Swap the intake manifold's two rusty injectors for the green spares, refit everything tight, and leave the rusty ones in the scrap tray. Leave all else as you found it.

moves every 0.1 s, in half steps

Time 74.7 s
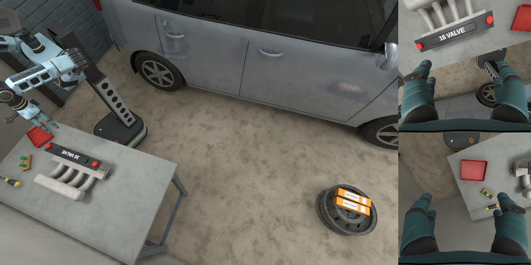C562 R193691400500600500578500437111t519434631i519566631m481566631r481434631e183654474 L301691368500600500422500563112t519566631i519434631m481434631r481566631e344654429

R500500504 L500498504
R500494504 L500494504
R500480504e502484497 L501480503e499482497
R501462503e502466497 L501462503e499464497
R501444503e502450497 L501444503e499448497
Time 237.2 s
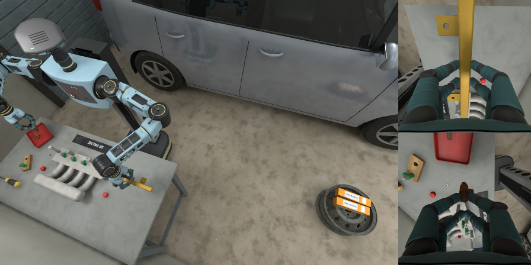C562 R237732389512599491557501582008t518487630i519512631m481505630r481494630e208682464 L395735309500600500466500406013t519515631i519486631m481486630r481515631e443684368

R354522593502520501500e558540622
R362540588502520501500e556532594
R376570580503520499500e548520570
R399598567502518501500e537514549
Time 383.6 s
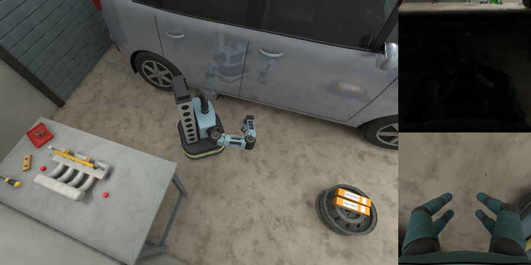C562 R589945487500600500418500443042t518471631i519529631m481529631r481471631e576865415 L549980655553533578583500444016t518518630i519486628m481479631r481521631e469923569

Lt500490496i500513494m500526489r500474489
Lt500479489i500529482m500538479r500462478
Li500525484m500537479r500463479
Lt500490495i500514491
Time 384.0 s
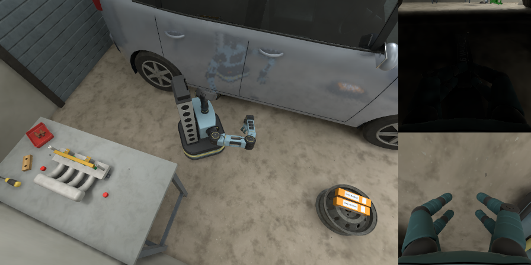C562 R589945487500600500418500443042t518471631i519529631m481529631r481471631e576865415 L549980655553533578583500444000t518508625i519498623m481480630r481520631e469923569

Lt500497499i500505497m500528486r500472486
Lt500503502i500497502m500520492r500480492
Lt500509504i500488505m500510497r500490497
Lt500512504i500483506m500503499r500497499
Lt500506502i500490504m500508498r500492497
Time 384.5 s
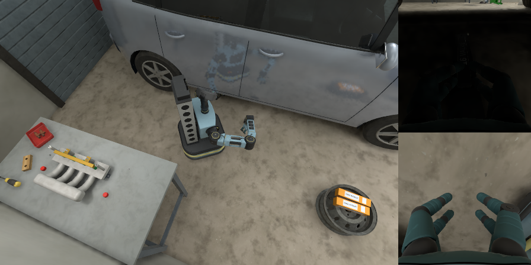C562 R589945487500600500418500443042t518471631i519529631m481529631r481471631e576865415 L549980655553533578583500444011t518516629i519489627m481479631r481521631e469923569

Lt500492496i500510495m500523490r500477490
Lt500480491i500528485m500536481r500464481
Lt500481491i500527484m500537479r500463479
Lt500489495i500516491
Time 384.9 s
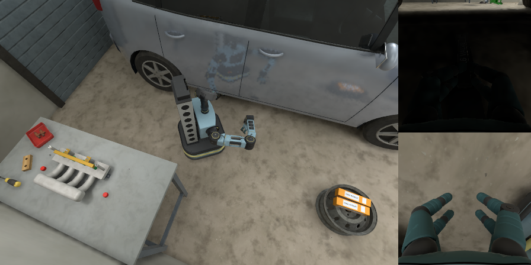C562 R589945487500600500418500443042t518471631i519529631m481529631r481471631e576865415 L549980655553533578583500444000t518508625i519498623m481480630r481520630e469923569

Lt500496499i500506497m500528487r500472487
Lt500503502i500497502m500520493r500481493
Lt500509503i500488505m500510497r500490497
Lt500512504i500483506m500503499r500497499
Lt500508503i500488505m500505499r500495499
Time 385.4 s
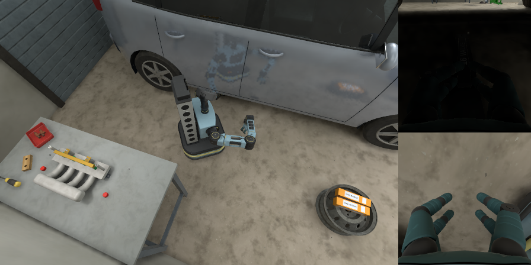C562 R589945487500600500418500443042t518471631i519529631m481529631r481471631e576865415 L549980655553533578583500444011t518516629i519489627m481479631r481521631e469923569

Lt500493497i500508496m500521492r500480492
Lt500481491i500526486m500534483r500466483
Lt500479490i500529482m500537479r500463479
Lt500488494i500518488
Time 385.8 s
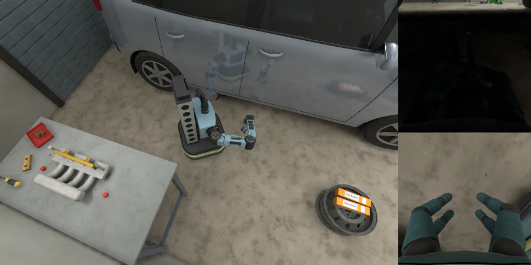C562 R589945487500600500418500443042t518471631i519529631m481529631r481471631e576865415 L549980655553533578583500444000t518508625i519498623m481480631r481520631e469923569

Lt500494498i500510495m500532484r500468484
L499496502t500500501i500501500m500523490r500477490
L494496501500498500500t500506503i500492504m500514495r500486495
L489496503500494500500t500512504i500484506m500504499r500496499
L482498503500488500500t500508503i500489504m500508498r500492498e501508484
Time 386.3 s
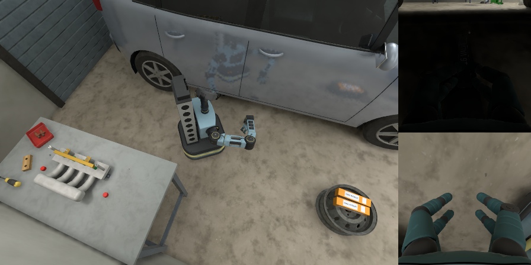C562 R589945487500600500418500443042t518471631i519529631m481529631r481471631e576865415 L548979655553533578583500444007t518514628i519491626m481479631r481521631e469923569

L475498503500484500500t500494498i500508496m500523491r500477491
L472498504500482500500t500481491i500526485m500536481r500465481
L473498502503484499500t500481490i500526484m500538479r500464479
L477498502503488499500t500489494i500516490m500537479
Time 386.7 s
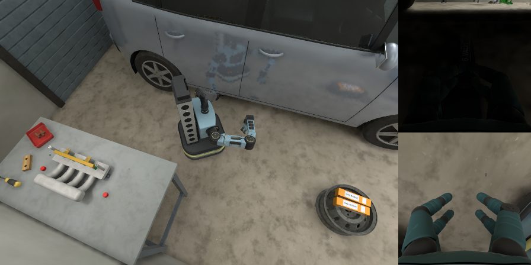C562 R589945487500600500418500443042t518471631i519529631m481529631r481471631e576865415 L544980656545533583588500452000t518508626i519498623m481479631r481519630e468924566

L485498502500492500500t500495498i500507496m500531485r500471486
Lt500502501i500499501m500522491r500480492
L497498501500498500500t500508503i500490505m500513496r500489497
Lt500513505i500482507m500504499r500498500
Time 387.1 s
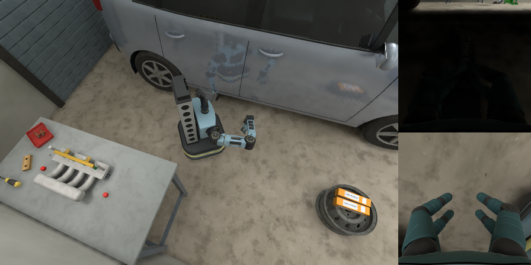C562 R589945487500600500418500443042t518471631i519529631m481529631r481471631e576865415 L542980656543533584589500455000t518511627i519496624m481479631r481520630e468924565

Lt500507502i500489504m500509497r500493498
Lt500492497i500509495m500524490r500477491
Lt500479490i500528484m500536480r500465481
Lt500481490i500527483m500537478r500463479
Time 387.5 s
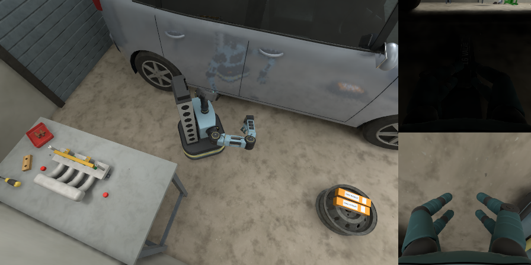C562 R589945487500600500418500443042t518471631i519529631m481529631r481471631e576865415 L542980656542533584589500455000t518509626i519496624m481479631r481519631e468924565

Lt500490494i500516490m500537479r500464479
Lt500496499i500507497m500530486r500471486
Lt500502502i500498502m500521492r500480492
L497496501t500508504i500489505m500511497r500490497 B501499500
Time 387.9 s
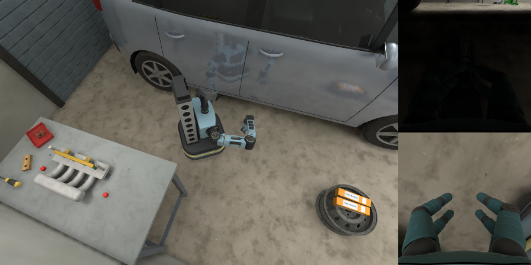C562 R589945487500600500418500443042t518471631i519529631m481529631r481471631e576865415 L542980656542533584589500455000t518510627i519496624m481479631r481520631e468924565

L494496501t500512504i500483506m500503499r500497499 B502498500
L489496503t500504501i500494502m500513496r500488496 B504497500
L485498505t500490495i500514493m500528488r500473488 B506496500
L481498507t500479490i500528483m500538479r500463479 B507495500
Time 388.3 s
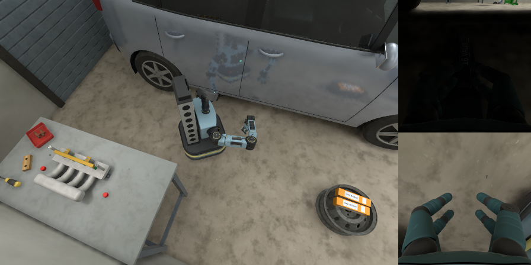C562 R591945486500600500418500443042t518471631i519529631m481529631r481471631e578865415 L542980655542533584589500455000t518511627i519494625m481480631r481520631e469924565

L479496508i500524486 B508494500
L475496510t500491496i500513492m500536480r500464480 B510494501
L472496511t500497499i500505498m500528487r500472487 B511493501
L468498513t500503502i500496502m500519493r500481493 B511492500
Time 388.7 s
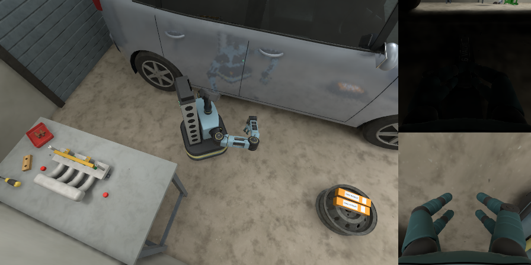C562 R596945484500600500418500443042t518471631i519529631m481529631r481471631e583866413 L542980656542533585589500455000t518509626i519497623m481480631r481520631e471924564

L466496512t500510503i500487505m500509497r500491497 B512491500
L464498513t500512504i500483506m500503499r500497499 B513491501
L465498514t500503501i500495502m500513496r500487496 B513491501
L463498514t500488495i500515492m500527487r500473487 B513491500
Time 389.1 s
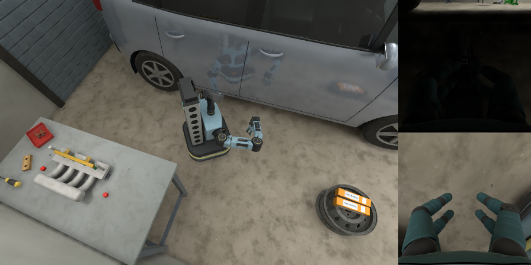C562 R602945482500600500418500443042t518471631i519529631m481529631r481471631e589865411 L543980655542533585589500455015t518517629i519486628m481479631r481520631e473922562

L463496514t500479490i500529483m500538479r500463479 B513491500
L463498514i500524485m500537479 B513491501
L463498514t500491495i500514492m500536480r500465480 B513491501
L465498514t500497499i500505498m500528487r500472487 B512492500
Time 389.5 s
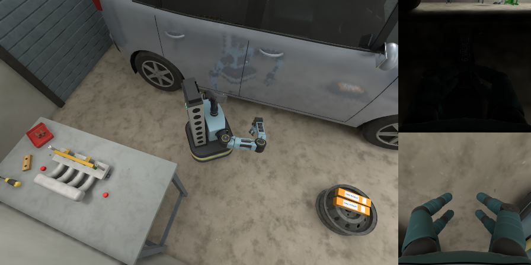C562 R609945480500600500418500443042t518471631i519529631m481529631r481471631e596865409 L542980655542533585589500455000t518508625i519498623m481480631r481520630e476921561

L465498514t500504502i500496502m500519493r500481493 B512492500
L469498511t500510504i500487505m500509497r500491497 B511493500
L472498511t500512504i500483506m500503499r500497499 B510493501
L475498510t500503501i500495502m500513496r500487496 B508494501
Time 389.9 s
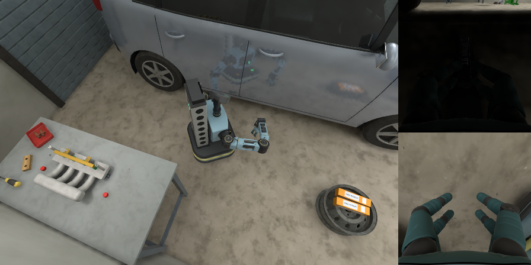C562 R614945478500600500418500442042t518471631i519529631m481529631r481471631e601866407 L542980656542533585590500456017t518519630i519486628m481479631r481521631e479919560

L478496509t500488495i500515493m500527488r500473488 B507495500
L481498507t500479490i500529483m500538479r500463479 B506496500
L485498505i500524485m500537479 B505497500
Lt500491496i500514492m500536480r500465480 B503498500
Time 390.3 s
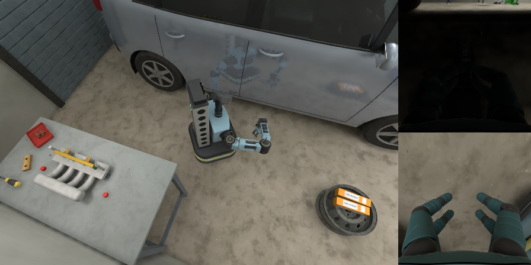C562 R617945477500600500418500442042t518471631i519529631m481529631r481471631e604865406 L542980656542533585590500456000t518508625i519498623m481480631r481520630e480918560

L494498501t500497499i500505498m500528487r500473487
Lt500504502i500496502m500519493r500482493
Lt500510503i500487505m500509497r500491497
Lt500512504i500483506m500503499r500497499
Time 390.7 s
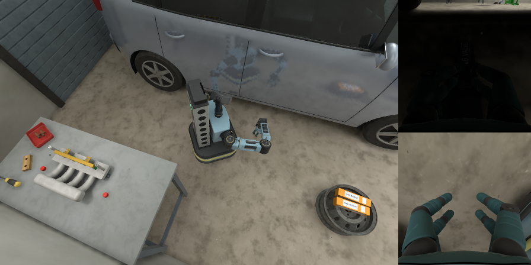C562 R617945477500600500418500442042t518471631i519529631m481529631r481471631e604865406 L542980656542533585590500456007t518515628i519491626m481479631r481521631e480918560

Lt500503501i500495502m500513496r500487496
Lt500488495i500515492m500527487r500473488
Lt500479490i500529483m500538479r500463479
Li500524486m500537479
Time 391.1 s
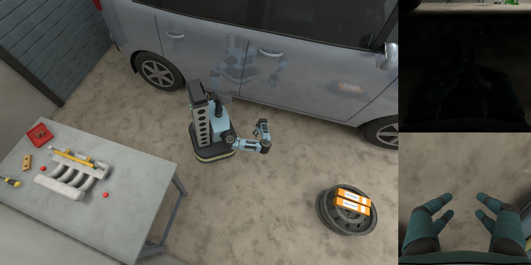C562 R617945477500600500418500442042t518471631i519529631m481529631r481471631e604866406 L542980656542533585590500456000t518508625i519498622m481480631r481520630e480918560

Lt500491496i500513492m500536480r500465480
Lt500497499i500504498m500528487r500473487
Lt500504502i500496502m500519493r500481493
Lt500510504i500487506m500509498r500491498
Lt500512504i500483506m500503499r500497499
Lt500503501i500495502m500513496r500487496
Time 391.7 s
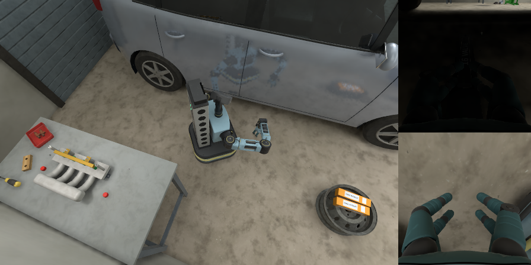C562 R617945477500600500418500442042t518471631i519529631m481529631r481471631e604866406 L542980656542533585590500456013t518517629i519488627m481479631r481521631e480918560

Lt500488495i500515493m500527488r500473488
Lt500478490i500529483m500538479r500463479
Lt500483492i500524486m500537479
Lt500492496i500513492m500535481r500465481
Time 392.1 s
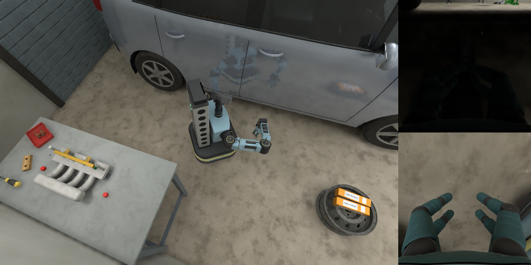C562 R617945477500600500418500442042t518471631i519529631m481529631r481471631e604866406 L542980656542533585590500456000t518508626i519498623m481480631r481520630e480918560

Lt500498499i500504498m500527487r500473488
Lt500504502i500495502m500518493r500482493
Lt500510504i500486506m500508498r500492498
Lt500512504i500483506m500503499r500497499
Lt500500499i500499500m500517494r500483494
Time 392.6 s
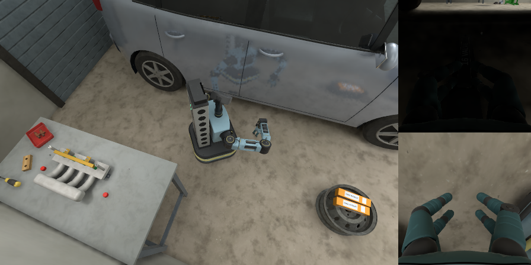C562 R617945477500600500418500442042t518471631i519529631m481529631r481471631e604866406 L542980656542533585590500456017t518519629i519485628m481479631r481521631e480918560

Lt500485493i500520489m500531484r500469484
Lt500479490i500529483m500538479r500463479
Lt500486493i500521487m500537479
Lt500493497i500512494m500534482r500466482
Lt500499500i500503499m500526488r500474488
Lt500505503i500494503m500517494r500483494
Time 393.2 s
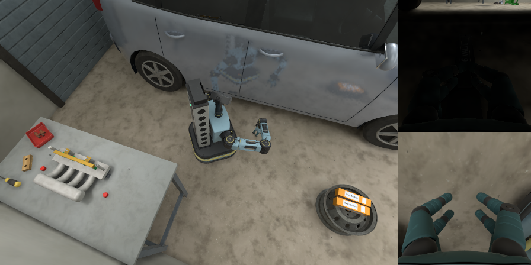C562 R617945477500600500418500442042t518471631i519529631m481529631r481471631e604866406 L542980656542533585590500456000t518509626i519497624m481480631r481520630e480918560

Lt500511504i500486505m500507498r500493498
Lt500511504i500483506m500503499r500497499
Lt500499500i500499500m500516494r500484494
Lt500485494i500519490m500530486r500470486
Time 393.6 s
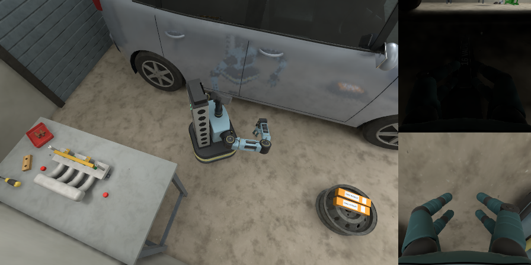C562 R617945477500600500418500442042t518471631i519529631m481529631r481471631e604866406 L542980656542533585590500456013t518516629i519487627m481479631r481520630e480918560

Lt500479490i500529483m500538479r500463479e507510485
Li500522487m500537479e516522470
Lt500495497i500509495m500531484r500469484e527530458
Lt500501501i500500501m500522491r500478491e529530457
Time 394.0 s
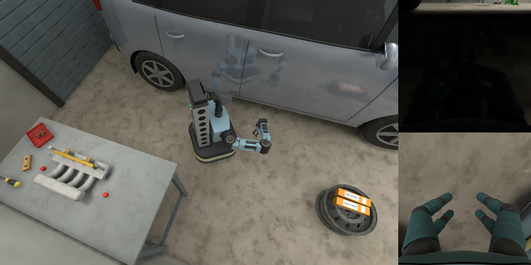C562 R617945477500600500418500442042t518471631i519529631m481529631r481471631e604866406 L542980656542533585590500455000t518509626i519498623m481480631r481520630e482921556

Lt500507503i500491505m500513496r500487496e527524465
Lt500513504i500483506m500503499r500497499
Lt500506502i500490504m500510497r500491497
Lt500492497i500510495m500525490r500476490
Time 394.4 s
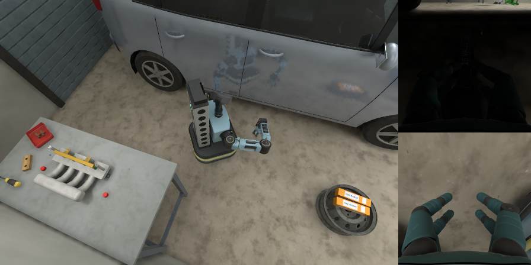C562 R617945477500600500418500442042t518471631i519529631m481529631r481471631e604866406 L542980656542533585590500456015t518518629i519486628m481479631r481521631e485924552

Lt500479490i500527484m500537480r500463480
Li500526484m500537479r500463479
Lt500490495i500515490
Lt500496499i500507497m500529486r500471486
Lt500503501i500498501m500520491r500480491
Lt500509503i500489504m500511496r500489496
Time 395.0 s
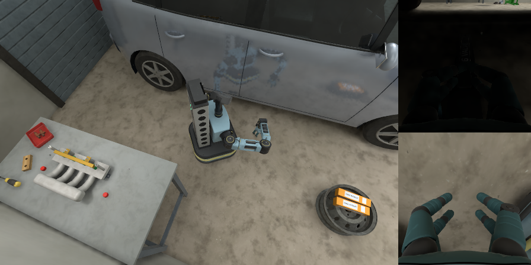C562 R617945477500600500418500442042t518471631i519529631m481529631r481471631e604866406 L542980656542533585590500456000t518509626i519497624m481480631r481520631e485924552

Lt500513504i500483506m500503499r500497499
Lt500505502i500493503m500511496r500489496
L502498504t500490496i500512494m500526489r500474489
L506498506t500478490i500529483m500537479r500463479
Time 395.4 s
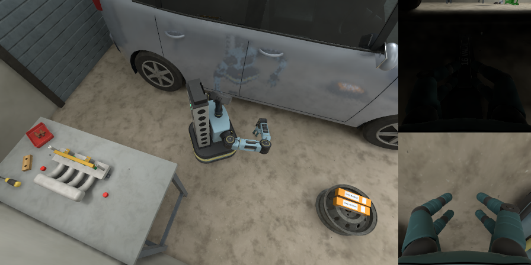C562 R617945477500600500418500442042t518471631i519529631m481529631r481471631e604866406 L542980656542533585590500456010t518515628i519489627m481479630r481520630e485924552

L511498512t500482491i500525485
L515498517t500490495i500514491
L517498518t500497499i500505498m500528487r500472487
L519498514500502500500t500503502i500497502m500520493r500481493
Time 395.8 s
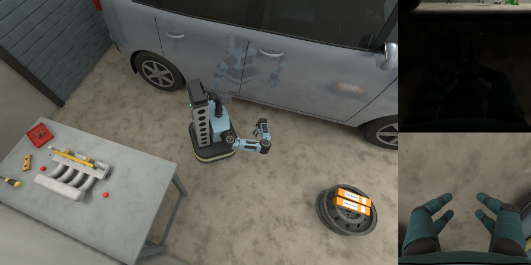C562 R617945477500600500418500442042t518471631i519529631m481529631r481471631e604866406 L544980658542533585590500456000t518509626i519498623m481480630r481520630e488923555

L519498507t500509503i500488505m500510497r500490497
L522498499500504500500t500512504i500483506m500503499r500497499
L520498494500504500500t500504502i500493503m500511497r500489497
L521498492500506500500t500490496i500513494m500526489r500475489
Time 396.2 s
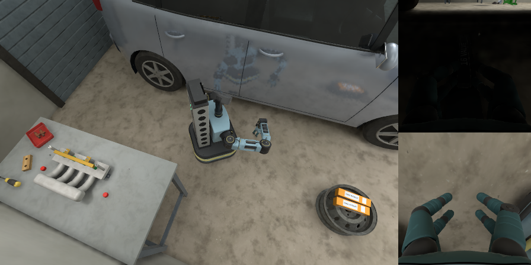C562 R617945477500600500418500442042t518471631i519529631m481529631r481471631e604866406 L547980659543533584589500454017t518519630i519485628m481478631r481520631e489923556

L522498491500506500500t500479489i500529483m500538479r500463479
L522498491500506500500t500482491i500525485
L522498491500506500500t500490495i500514491
L521498489500506500500t500497499i500506497m500529487r500472487
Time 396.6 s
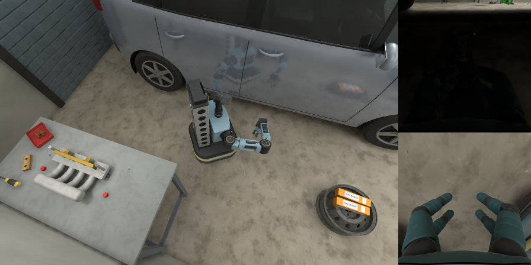C562 R617945477500600500418500442042t518471631i519529631m481529631r481471631e604866406 L551980658546533583588501452000t518508625i519498623m481480630r481519630e490923556

L521498489500506500500t500503502i500497502m500520493r500481493
L521498489500506500500t500509504i500488505m500510497r500491497
L521498489500506500500t500512504i500483506m500503499r500497499
L522498488500506500500t500505502i500493503m500512497r500489497
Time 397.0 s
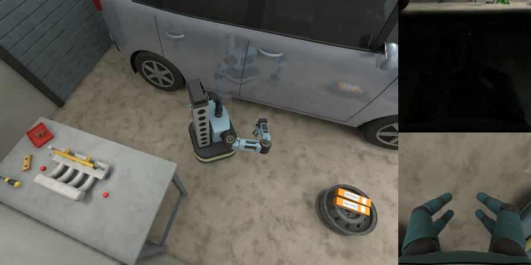C562 R617945477500600500418500442042t518471631i519529631m481529631r481471631e604866406 L554980656548533581586501449011t518516629i519489627m481478630r481520631e491923556

L522498488501506498500t500490495i500513493m500527489r500475488
L524498489501506498500t500479489i500529482m500538479r500463478
L521498489500506500500t500482491i500525485r500464479
L521498489500506500500t500490495i500514491r500464479
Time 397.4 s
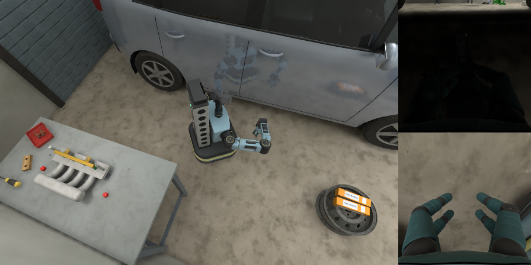C562 R617945477500600500418500442042t518471631i519529631m481529631r481471631e604866406 L558980654551532580584501446000t518508625i519498622m481480630r481519631e491923557

L521498489498506499500t500497499i500505498m500529487r500472486
L521496489500508500500t500503502i500497502m500520493r500481492
L521496489t500509504i500488505m500510497r500490497
L521498489500506500500t500512504i500483506m500503499r500497499
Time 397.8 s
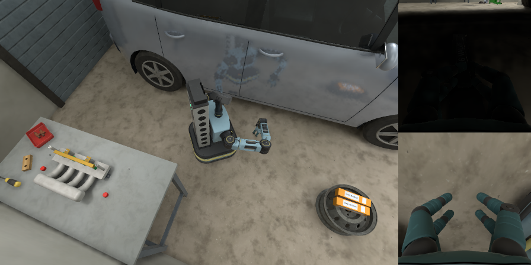C562 R617945477500600500418500442042t518471631i519529631m481529631r481471631e604866406 L561980653553533578583501444001t518512627i519495624m481479630r481520631e492923557

L522498488500506500500t500504502i500493503m500511497r500489496
L521498489500506500500t500490496i500513494m500526489r500474489
L521498489500506500500t500479489i500529483m500538479r500463478
L521498489501506498500t500482491i500525485r500463479
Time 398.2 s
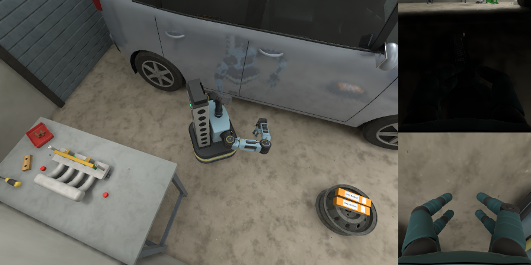C562 R617945477500600500418500442042t518471631i519529631m481529631r481471631e604866406 L565980651555533577581501441000t518508626i519497623m481479630r481520631e493923558

L522498488501506498500t500490495i500514491m500537480r500464479
L522496488500508500500t500497499i500505497m500529487r500472486
L522496488t500503502i500497502m500520493r500481492
L521498489498506499500t500509504i500488505m500510497r500490497
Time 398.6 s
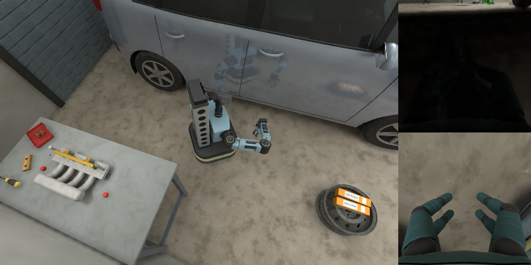C562 R617945477500600500418500442042t518471631i519529631m481529631r481471631e604866406 L569980649558533575579501438000t518509626i519497623m481479630r481520631e493923558

L521498489498506499500t500513504i500483506m500504499r500497499
L519498488500506500500t500505501i500493503m500512497r500489496
L520498487500506500500t500490495i500513493m500526489r500474488
L520498487500506500500t500478490i500529483m500538480r500463479
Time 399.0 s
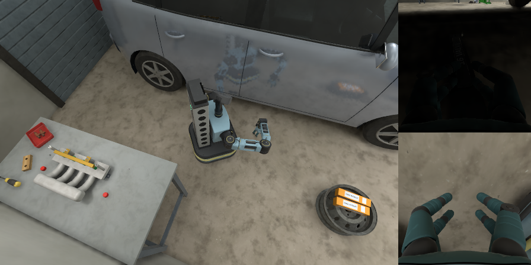C562 R617945477500600500418500442042t518471631i519529631m481529631r481471631e604866406 L572980647560533573577500436011t518515628i519489627m481479630r481520631e494923559

L520498487500506500500i500525485
L520498487500506500500t500490496i500514492
L520498487501506498500t500497499i500505498m500529487r500471486
L520498487501506498500t500503502i500497502m500520493r500480492
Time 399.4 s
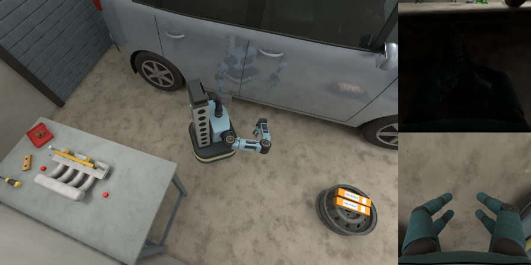C562 R617945477500600500418500442042t518471631i519529631m481529631r481471631e604866406 L576980645562533571575500434000t518509626i519498623m481480630r481520631e495923559

L520498487500506500500t500509503i500488505m500510497r500490496
L520496487500506500500t500512504i500483506m500503499r500497499
L520496487500506500500t500504502i500493503m500512497r500489496
L520498487500506500500t500490496i500513494m500526489r500474489
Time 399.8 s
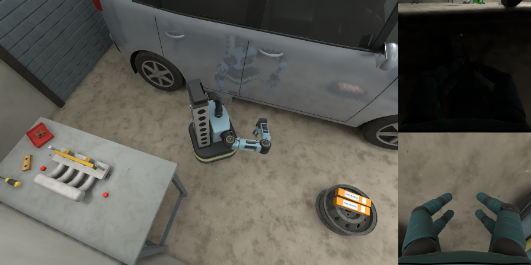C562 R617945477500600500418500442042t518471631i519529631m481529631r481471631e604866406 L579980643564533569573500432017t518519630i519485628m481478630r481521631e496923559

L520498487500506500500t500479490i500529483m500538480r500463479
L520498487500506500500i500525485r500463479
L520498487500506500500t500490495i500515491
L520498487500506500500t500497499i500506497m500529487r500471486
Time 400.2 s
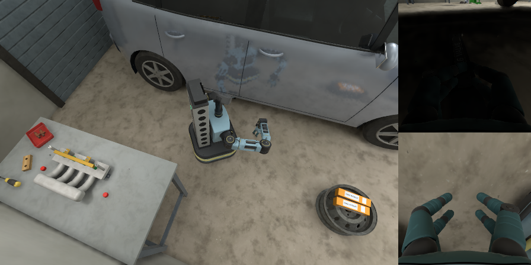C562 R617945477500600500418500442042t518471631i519529631m481529631r481471631e604866406 L582980641566533567571501430000t518508625i519498623m481480630r481520631e497923560

L520498487498506499500t500503502i500497502m500520493r500480492
L520496487498506499500t500509504i500488505m500510498r500490497
L518496486500506500500t500512504i500483506m500503499r500497499
L518498486500506500500t500504501i500493502m500512496r500489496
